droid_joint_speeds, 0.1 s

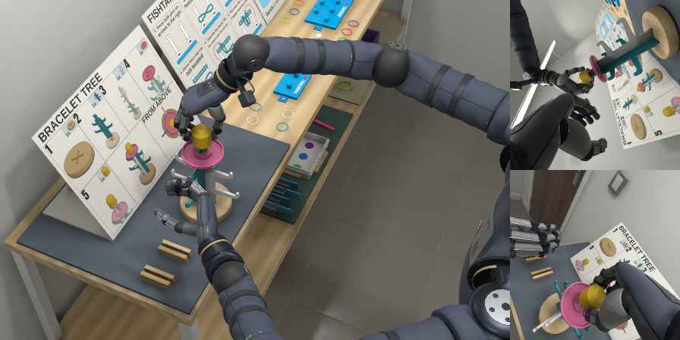R joints 91 16 -71 58 73 -70 11, 713 -51 241, 0 0 -100, 86 51 0, 34, tips 15 23 124, 21 73 126, 4 71 126, -12 64 122, -27 67 109. L joints 88 44 -112 94 -69 -34 79, 708 121 213, 100 -2 0, 2 97 -25, 34, tips 15 -22 125, 21 -71 125, 4 -71 125, -13 -72 121, -28 -74 109. Torso joints 640. Camera 190 892 1311, 26 -62 -74, -92 -40 0

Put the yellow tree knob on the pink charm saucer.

[0.00, 0.00, 0.00, 0.00, 0.00, 0.00, 0.00, 0.81, 0.000, 0.000, 0.000, 0.000, 0.000, 0.000, 0.000, 0.000, 0.000, 0.000, 0.000, 0.000, 0.000, 0.000, 0.000, 0.00, 0.00, 0.00, 0.00, 0.00, 0.00, 0.00, 0.64, 0.000, 0.000, 0.000, 0.000, 0.000, 0.000, 0.000, 0.000, 0.000, 0.000, 0.000, 0.000, 0.000, 0.000, 0.000, 0.000]
